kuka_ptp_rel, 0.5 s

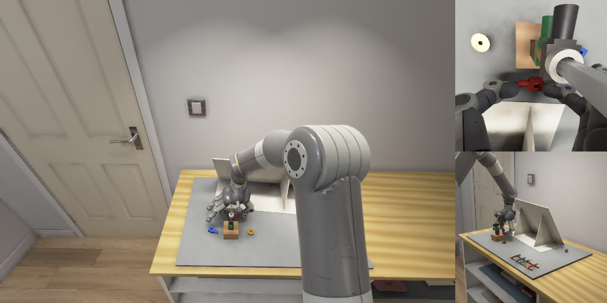R joints -12 32 12 105 -14 53 -90, 536 229 855, -8 10 -99, -14 98 11, 33, tips 0 -30 158, 30 101 174, 0 27 160, -30 103 173. Torso joints 690. Base. Camera 27 170 1575, 80 12 -59, 15 -99 0

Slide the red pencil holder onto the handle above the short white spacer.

PTP_REL {A1 -1.95, A2 -9.56, A3 -4.31, A4 4.15, A5 3.89, A6 3.06, A7 19.07}
GRIP(18.8)
